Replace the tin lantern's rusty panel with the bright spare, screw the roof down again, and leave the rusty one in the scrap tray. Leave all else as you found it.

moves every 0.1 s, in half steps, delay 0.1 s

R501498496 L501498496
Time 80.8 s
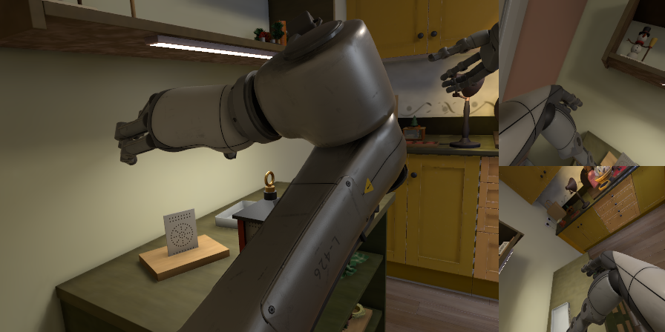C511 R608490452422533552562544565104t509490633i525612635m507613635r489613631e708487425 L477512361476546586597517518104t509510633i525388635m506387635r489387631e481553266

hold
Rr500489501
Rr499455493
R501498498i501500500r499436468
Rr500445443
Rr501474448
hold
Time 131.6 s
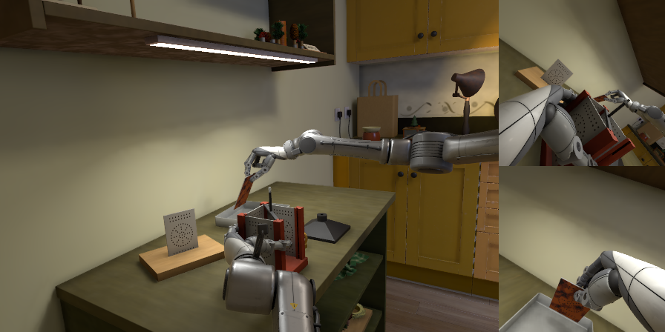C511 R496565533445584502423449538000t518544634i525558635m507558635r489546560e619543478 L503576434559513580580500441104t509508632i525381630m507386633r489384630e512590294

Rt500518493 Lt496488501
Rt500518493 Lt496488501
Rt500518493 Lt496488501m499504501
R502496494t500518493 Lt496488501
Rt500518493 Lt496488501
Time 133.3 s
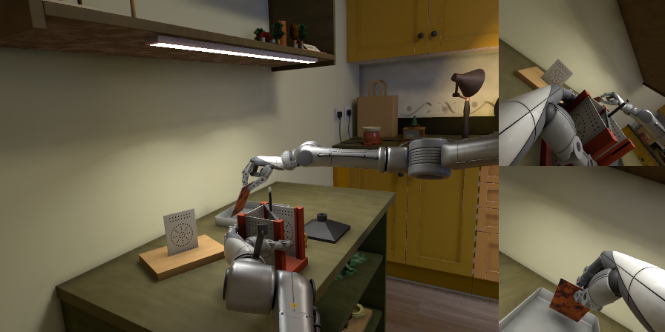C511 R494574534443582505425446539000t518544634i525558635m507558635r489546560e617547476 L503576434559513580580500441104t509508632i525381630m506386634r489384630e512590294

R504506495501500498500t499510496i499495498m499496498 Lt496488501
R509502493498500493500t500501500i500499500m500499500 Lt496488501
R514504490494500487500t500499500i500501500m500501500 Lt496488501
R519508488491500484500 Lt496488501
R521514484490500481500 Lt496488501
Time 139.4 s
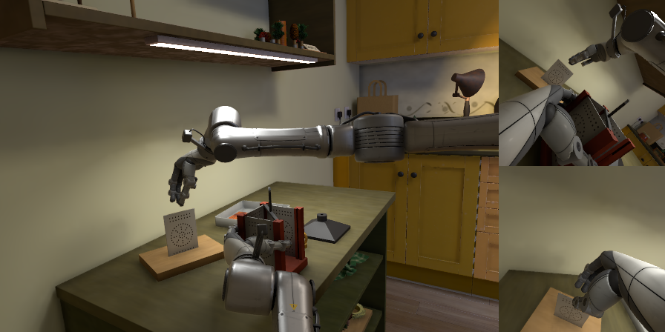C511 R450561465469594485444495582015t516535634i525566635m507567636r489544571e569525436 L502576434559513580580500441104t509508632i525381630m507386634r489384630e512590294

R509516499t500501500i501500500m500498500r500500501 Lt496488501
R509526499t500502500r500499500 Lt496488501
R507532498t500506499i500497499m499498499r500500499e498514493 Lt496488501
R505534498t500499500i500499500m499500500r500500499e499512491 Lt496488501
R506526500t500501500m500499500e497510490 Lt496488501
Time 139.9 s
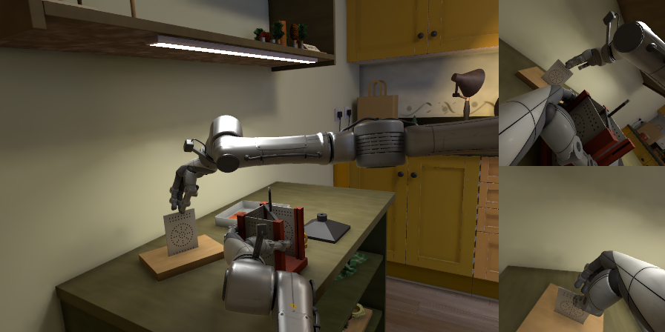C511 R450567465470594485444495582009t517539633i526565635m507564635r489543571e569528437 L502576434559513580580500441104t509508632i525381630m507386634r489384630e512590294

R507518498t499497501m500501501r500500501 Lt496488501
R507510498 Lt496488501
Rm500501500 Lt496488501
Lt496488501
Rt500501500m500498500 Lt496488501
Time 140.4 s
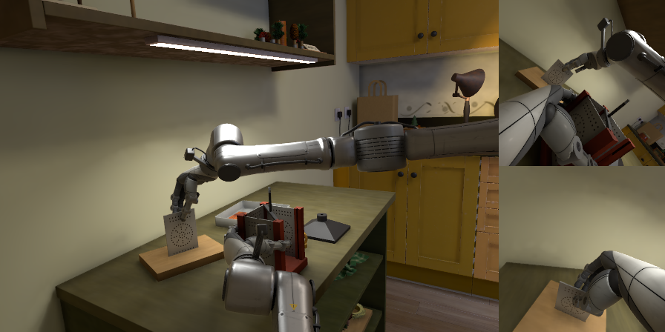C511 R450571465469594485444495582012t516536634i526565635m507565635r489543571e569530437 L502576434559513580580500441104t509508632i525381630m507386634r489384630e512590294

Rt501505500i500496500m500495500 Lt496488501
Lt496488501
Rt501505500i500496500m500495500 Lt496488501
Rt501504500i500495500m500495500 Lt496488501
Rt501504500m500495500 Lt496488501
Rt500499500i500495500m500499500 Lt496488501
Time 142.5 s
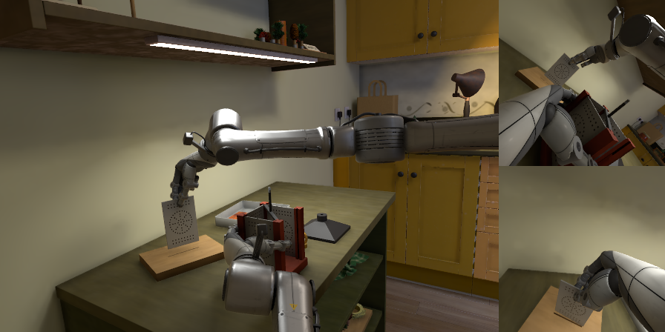C511 R450562465469594485444495582000t517544634i525559635m506557635r489545561e569526437 L502576434559513580580500441104t509508632i525381630m507386634r489384630e512590294

Rt500512496 Lt496488501
R506498500t500512496 Lt496488501
R508500501t500513495 Lt496488501
Rt500513495 Lt496488501
R508498501t500513495m500494497 Lt496488501
Rt499512495 Lt496488501
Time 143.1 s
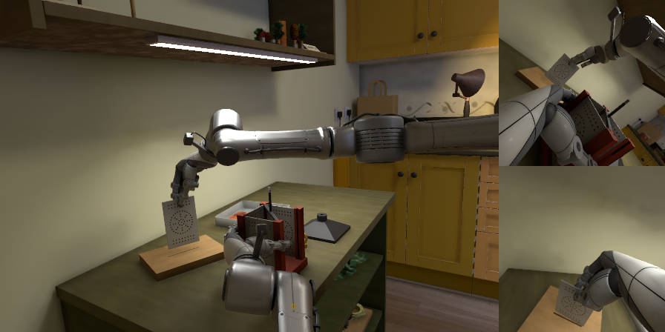C511 R450562465469594485444495582000t517544634i525559635m506557635r489547561e570526438 L502576434559513580580500441104t509508632i525381630m507386634r489384630e512590294

Rt499512496 Lt496488501
R507492492t499512496 Lt496488501
R509484480499498502500t499512496 Lt496488501
R512470462499494502500t499513495 Lt496488501
R518454440502490501500t499513495 Lt496488501
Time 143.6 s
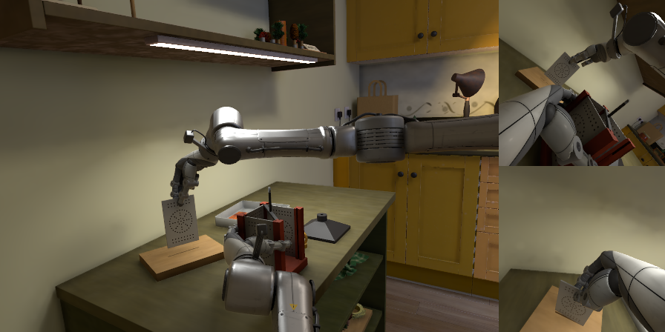C511 R451560463469594484443495582000t517544634i525558635m507557635r489547561e570526439 L502576434559513580580500441104t509508632i525381630m507386634r489384630e512590294

R523440421502488501500t499513495 Lt496488501
R529434415500488500500t499512495 Lt496488501
R537430416500486500500t499512495e514476524 Lt496488501
R545430419500486500500t499512495i499494498 Lt496488501
R554432422499486502500t498512496 Lt496488501
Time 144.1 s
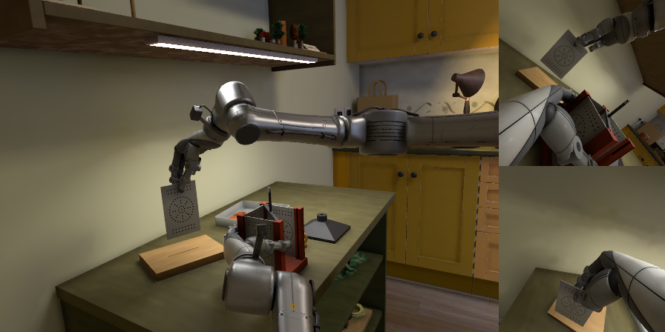C511 R457545443470594483435493576000t517544634i525558635m507557635r489547561e575524447 L502576434559513580580500441104t509508632i525381630m507386634r489384630e512590294

R564436430498486499500t498512496 Lt496488501
R574438438498486499500t498513496 Lt496488501
R583442448500486500500t498513495e529484538 Lt496488501
R592448457500486500500t498513495e537486544 Lt496488501
R599454468500486500500t498513495e543492546 Lt496488501
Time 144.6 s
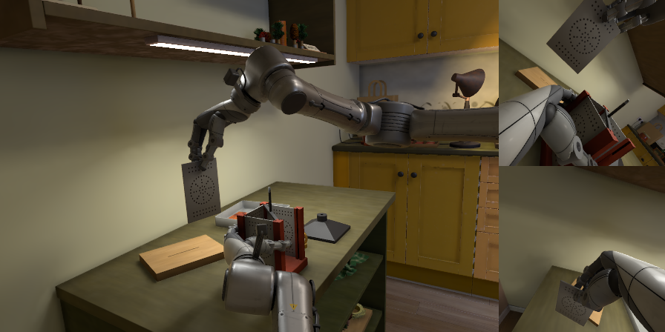C511 R474530427470593480427491568000t517544634i525558635m507557635r489547561e582520456 L502576434559513580580500441104t509508632i525381630m507386634r489384630e512590294

R605462481501486498500t498512496e550494548 Lt496488501
R610472496501486498500t498512496 Lt496488501
R611482511499486497500t498512496 Lt496488501
R609494527498486499500t498513496 Lt496488501
R603510540501486498500t498513495 Lt496488501
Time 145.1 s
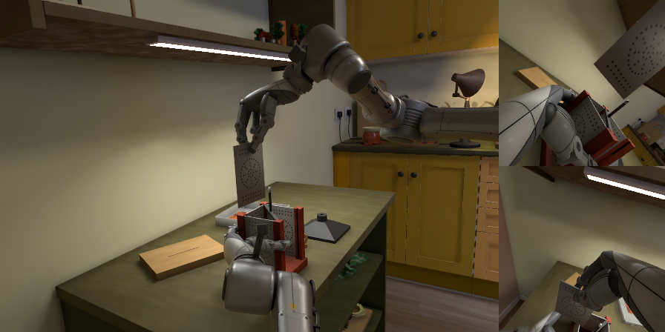C511 R501523425472593477420490559000t517544634i525558635m507557635r489547561e596520469 L502576434559513580580500441104t509508632i525381630m507386634r489384630e512591294

R588524551501486498500t498513495 Lt496488501
R568534553499488497500t498512495 Lt496488501
R544540544498490499500t497512496 Lt496488501
R524534526t497512496 Lt496488501
R509522510t497512496 Lt496488501
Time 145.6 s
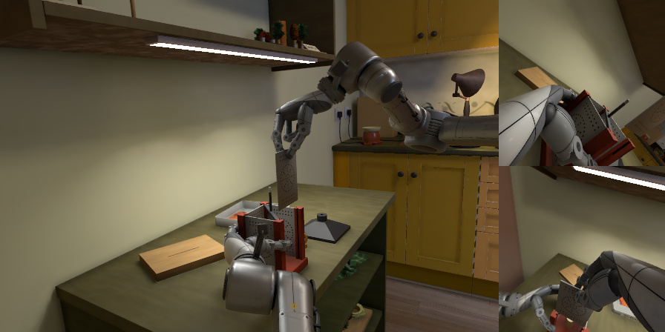C511 R518531436474593474415490551000t517544634i525558635m507557635r489547561e617528480 L503576434559513580580500441104t509508632i525381630m507386634r489384630e512591294

R504508501501500498500t497513495 Lt496488501
Rt497513495 Lt496488501
Rt497513495 Lt496488501
Rt497512496 Lt496488501
Rt497512496 Lt496488501
Rt497512496 Lt496488501
R501498498t497513495m500495498 Lt496488501
R499498497t497513495 Lt496488501
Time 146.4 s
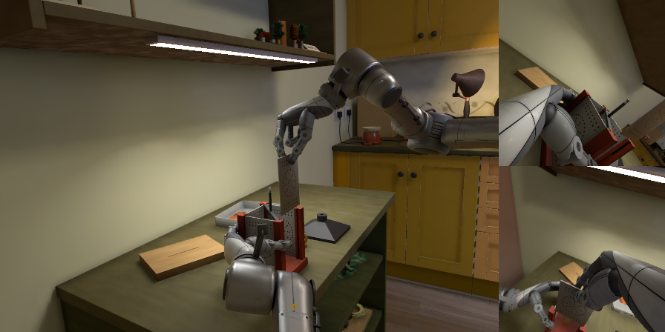C511 R519533437475593475414491551000t517544634i525558635m507557635r489547561e620530481 L503576434559513580580500441104t509508632i525381630m507386634r489384630e512591294

R499498497t497512495 Lt496488501
Rt496512495m499494497 Lt496488501
Rt496512495 Lt496488501
Rt496512495 Lt496488501
Rt496512496 Lt496488501
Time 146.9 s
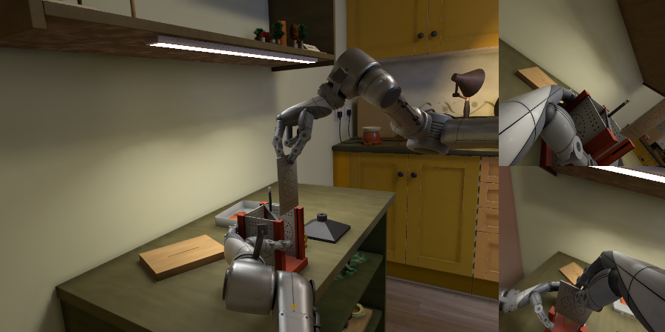C511 R518533437475593475414491551000t517544634i525558635m507557635r489547561e619530481 L503576434559513580580500441104t509508632i525381630m507386634r489384630e512591294

R501500498t496512496 Lt496488501
R501502498502500501500t496512496 Lt496488501
R501504498502502501500t496513495 Lt496488501
R503504499t496513495 Lt496488501
R503502499502502501500t496513495 Lt496488501
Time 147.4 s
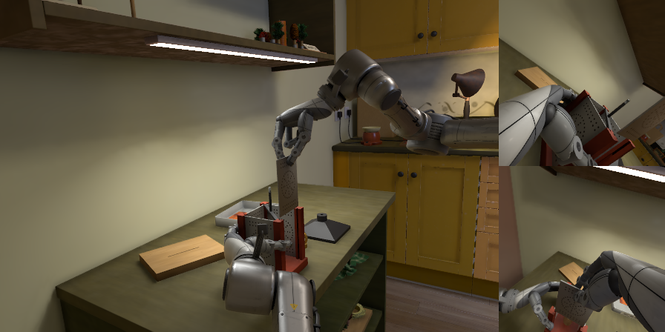C511 R518534436474594476415490552000t517544634i525558635m506557635r489547561e619531480 L503576434559513580580500441104t509508632i525381630m507386634r489384630e512591294

R503502499502502501500t496512496 Lt496488501
R503502499t496512496 Lt496488501
R503504499t496512496 Lt496488501
R503504499t496513495 Lt496488501
R503506499t496513495 Lt496488501
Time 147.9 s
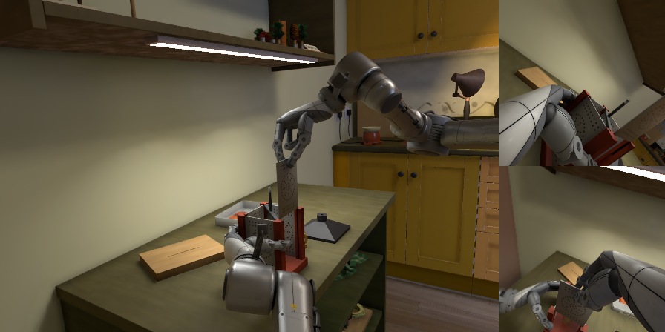C511 R518535437474594477415490552000t517543634i525558635m506557635r489547561e619531480 L503576434559513580580500441104t509508632i525381630m507386634r489384630e512591294

Rt496512495 Lt496488501
Rt495512495 Lt496488501
Rt495512495 Lt496488501
Rt495512496 Lt496488501
Rt495512496 Lt496488501
R503504499t495512496m500495498 Lt496488501m501505500r500508502
R503514499t495513495 Lt496488501
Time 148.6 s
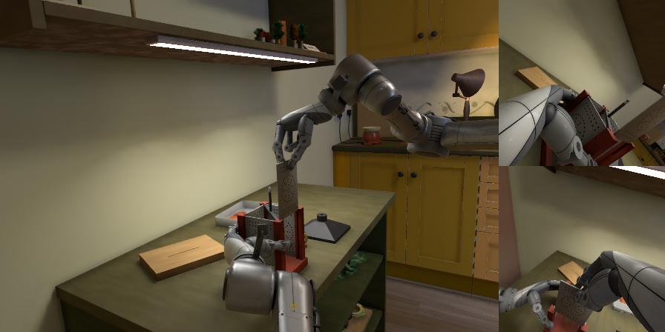C511 R518536437474594477415490552000t517543634i525558635m506557635r489547561e619532480 L503576434559513580580500441104t509508632i525381630m507386634r489384630e512591294

R503532499t495512495 Lt496488501
R503548497t495512495 Lt496488501m500504501
R503562497t495512495 Lt496488501
R503566499t495512495 Lt496488501
R501568498t495512495i499495498 Lt496488501m500505501
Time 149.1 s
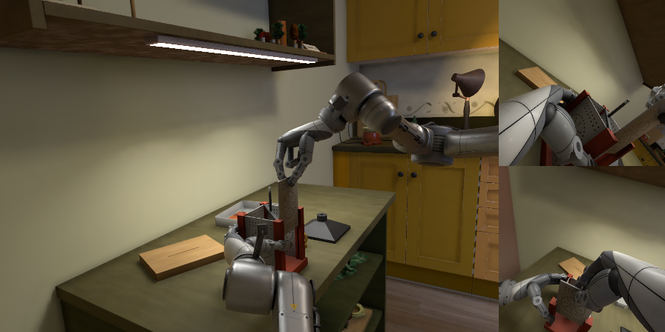C511 R518547436474594477415490552000t517543634i525558635m507557635r489547561e621539480 L503576434559513580580500441104t509508632i525381630m507386634r489384630e512591294

R503566499t495512496 Lt496488501
R503562499t495512496 Lt496488501
R503554499t495512495 Lt496488501
R503542499t495513495 Lt496488501
R503532497t495512495 Lt496488501
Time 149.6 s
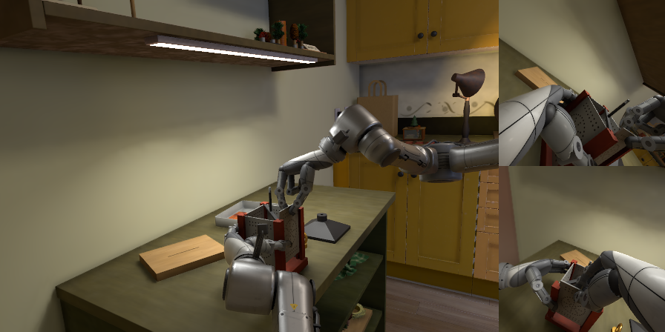C511 R518563437474594476415490552000t517543634i525558635m507557635r489547561e624550478 L503576434559513580580500441104t509508632i525381630m507386634r489384630e512591294

R503518499t495512496 Lt496488501
R503512499t495511496e504500501 Lt496488501
Rt498505498i500498499m500498499e501494503 Lt496488501
Rt500500499i500501500m500501500 Lt496488501
Rt500499500 Lt496488501
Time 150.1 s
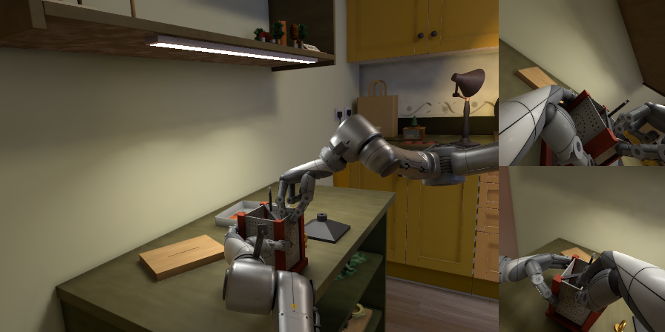C511 R518567436474594477415489552000t517543634i526559635m507557635r489547561e626553478 L503576434559513580580500441104t509508632i525381630m507386634r489384630e512591294

Ri500501500m500501500 Lt496488501
Rt500499500i500501500m500501500 Lt496488501
Rt500498500i500502500m500502500 Lt496488501
Rt500497500i500502500m500503500 Lt496488501
Rr500499501 Lt496488501
Ri500501500m500504500r500498505 Lt496488501
Rr500499506 Lt496488501
Rt500499501i500501501m500502500r500499506 Lt496488501
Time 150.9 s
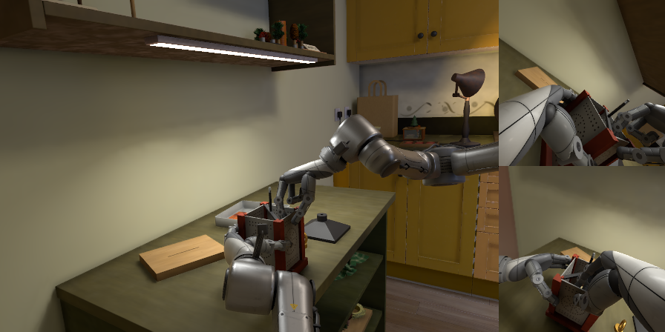C511 R518567436474594477415490552007t517539634i526562635m507561635r489546562e626553478 L503576434559513580580500441104t509508632i525381630m507386634r489384630e512591294

Rr500499506 Lt496488501
Ri500501500 Lt496488501
R501490498r500499503 Lt496488501
R503478499 Lt496488501
R509460503t500497500i500504500m500503500 Lt496488501
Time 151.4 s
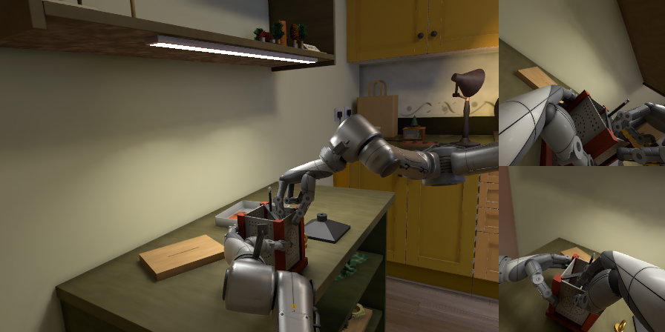C511 R518567436474594477415490552009t516538635i526563635m507563635r489544570e626552478 L503576434559513580580500441104t509508632i525381630m507386634r489384630e512591294

R517444513498500499500t499493500i500507500m500507500 Lt496488501
R531442533t498490500i500510500m500510500 Lt496488501
R545454553496502499500t498489500i500511500m500511500 Lt496488501
R553472571494502500500t498489499i500511500m500511500 Lt496488501
R552488583492502499500t499491499i500509500m500509500 Lt496488501
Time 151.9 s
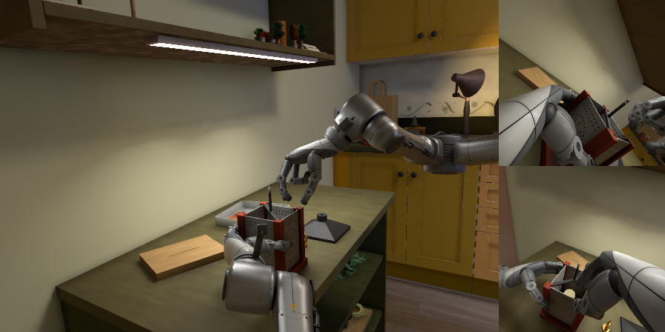C511 R523556442474593475416491553028t515529635i526573635m507573635r489543571e631545482 L503576434559513580580500441104t509508632i525381630m507386634r489384630e512591294

R548504590494502500500 Lt496488501
R543514592494502500500 Lt496488501
R541520592494502500500 Lt496488501
R539524591494502500500 Lt496488501
R538532588494502498500 Lt496488501
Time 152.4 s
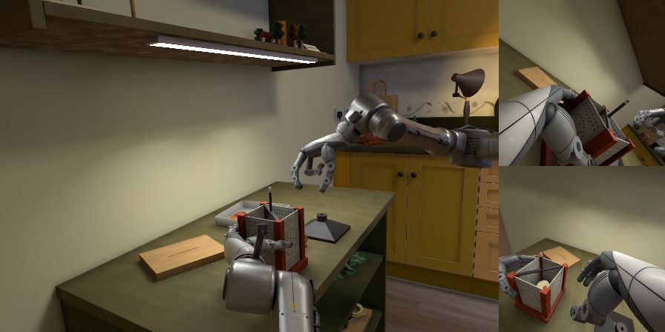C511 R535557465474592470416494555046t514520634i526582635m507582635r489543571e652543485 L503576434559513580580500441104t509508632i525381630m507386634r489384630e512591294

R536538588494502498500 Lt496488501
R533542585494502500500 Lt496488501
R532548582494502500500 Lt496488501
R528556570496502500500e527508495 Lt496488501
R524558558496502499500 Lt496488501
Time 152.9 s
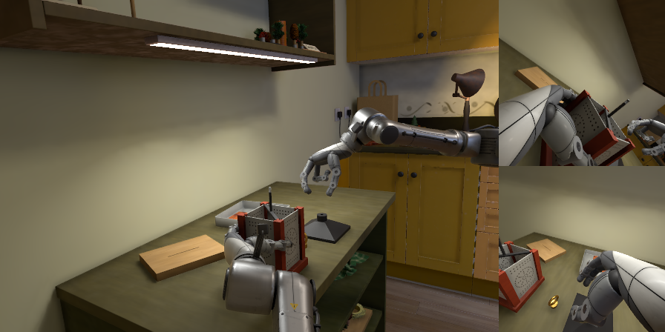C511 R544567487474590464417498556046t514520634i526582635m507582635r489543571e665544485 L503576434559513580580500441104t509508632i525381630m507386634r489384630e512591294

R517550536 Lt496488501
R508536518 Lt496488501
R503518503500502500500 Lt496488501
R501506498 Lt496488501
Lt496488501
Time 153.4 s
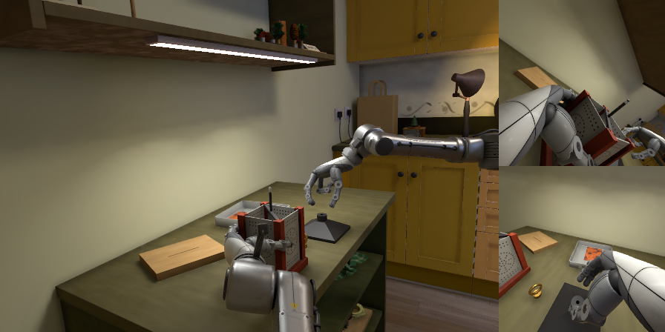C511 R548578497474589462418500557046t514520634i526582635m507582635r489543571e669546483 L503576434559513580580500441104t509508632i525381630m507386634r489384630e512591294

Lt496488501
Lt496488501
Lt496488501m499505500
Lt496488501
R500496496 Lt496488501
Lt496488501
Lt496488501
Lt496488501
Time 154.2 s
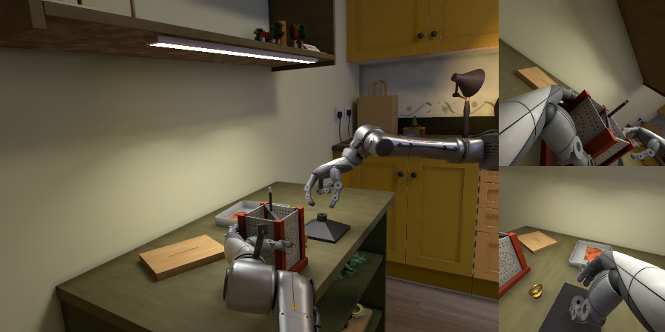C511 R547578496474589463418500557046t514520634i526582635m507582635r489543571e669546483 L503576434559513580580500441104t509508632i525381630m506386634r489384630e512591294

Lt496488501
R501498498t500502500i500498500m500497500 Lt496488501
R503504499t501505501i500495500m500495500 Lt496488501m500504501
R503514499 Lt496488501
R503526499t500502500i500499500m500498500 Lt496488501
R501530498i500501500m500499500 Lt496488501
R501532498t500500499i500499500 Lt496488501
R501528498t500501500 Lt496488501
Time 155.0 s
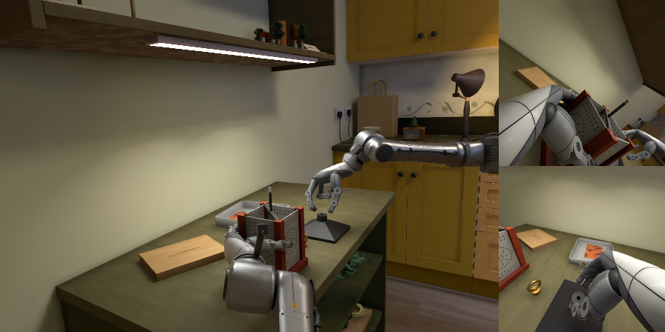C511 R548582496474589463418500557037t514524634i526578635m507577635r489543571e669549483 L503576434559513580580500441104t509508632i525381630m507386634r489384630e512591294

R501520498 Lt496488501
R501510498 Lt496488501
Lt496488501
Lt496488501
R501498496m500499500 Lt496488501
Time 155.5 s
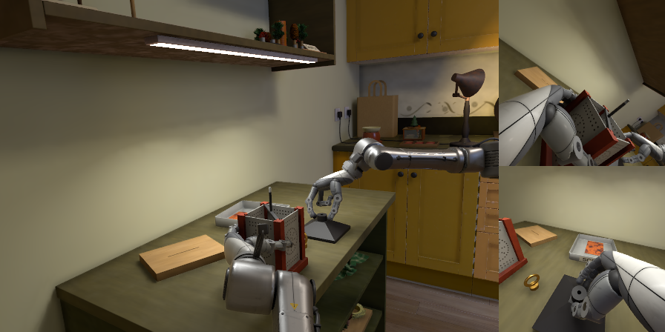C511 R548588497474589463418500557036t514525634i526576635m507577635r489543571e669551482 L503576434559513580580500441104t509508632i525381630m507386634r489384630e512591294

Rt501503500i500496500m500495500 Lt496488501
Rt501507500i500493500m500492500 Lt496488501
Rt502510500i500490500m500495500 Lt496488501
Rt500499500i500495500m500501500 Lt496488501
Rt500502499m499498499 Lt496488501
Rt501509498i499498499m499493498r500500499 Lt496488501
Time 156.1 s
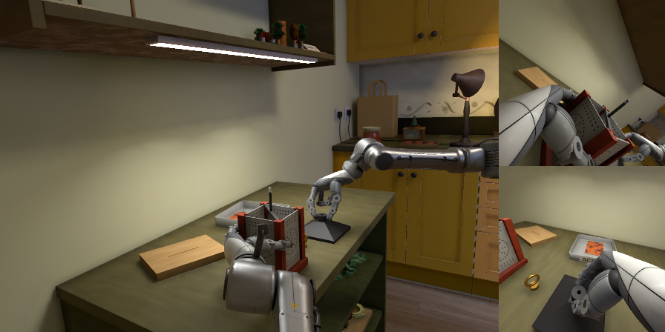C511 R548588496474589463418500557026t515528635i526568636m507573636r489543571e669551482 L503576434559513580580500441104t509508632i525381630m507386634r489384630e512591294

R501494498t501511498r500500497 Lt496488501
R501488498t501509498m500495498 Lt496488501
R501476498t500507498r500500497 Lt495488501
R501462498t500507498i500496499m500497499r500501498 Lt495488501
R501458498t500508498i500494498m500497499r500501498 Lt495488501
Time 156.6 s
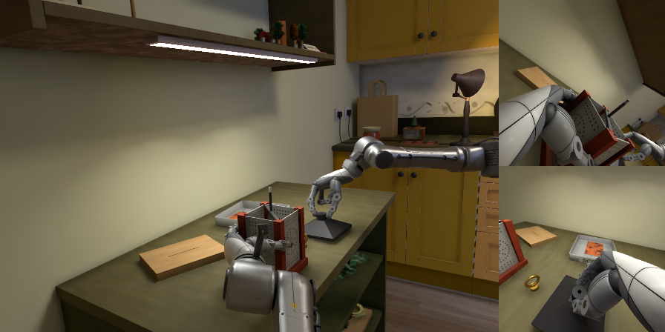C511 R548586497474589463418500557023t515530634i525570635m507570634r489543568e669551482 L503576434559513580580500441104t509508632i525381630m507386634r489384630e512591294

R501462498t500510498i500493498m500496500r500501498 Lt495488501
R501476496t500511498i499493498m500496499r500501497 Lt495488501
Rt500512497 Lt495488501
Rt501514496i499492498m499495498 Lt495488501
Rt501515496i499491498m499494498r500500499 Lt495488501
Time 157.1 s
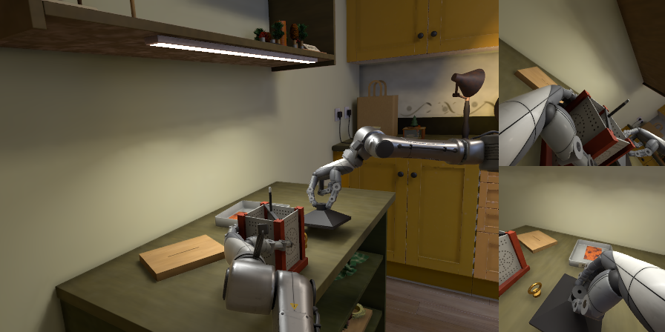C511 R548579496474589463418500557022t515531634i526569635m507569635r489545564e669547483 L503576434559513580580500441104t509508632i525381630m507386634r489384630e512591294

Rt501516496i499490497r500500499 Lt495488501
R498486493t501517496i498489497m500493498r500501498 Lt495488501
R492472486t501518495m500493498 Lt495488501
R484448473502498501500t501519494i498489496m500492497 Lt495488501
R475426459504498500500t501520494i498488496r500500499 Lt495488501
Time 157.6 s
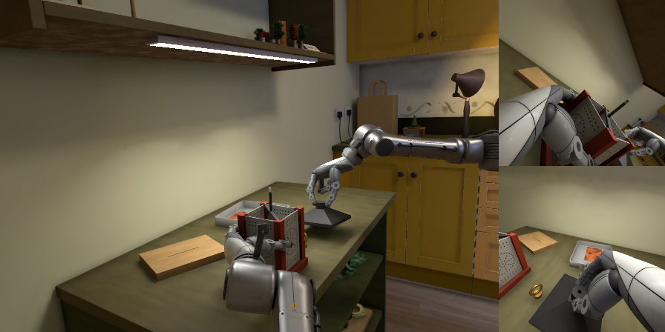C511 R547577496474589463418500557021t515531634i525569635m507568635r489546562e668546483 L503576434559513580580500441104t509508632i525381630m507386634r489384630e512591294

R467410450504498500500t501520494 Lt495488501
R462406441504498500500t501520494 Lt495488501
R461408439504498501500t501520494r500501499 Lt495488501
R458410435504498501500t501520494 Lt495488501
R454416434504498500500t500520494 Lt495488501
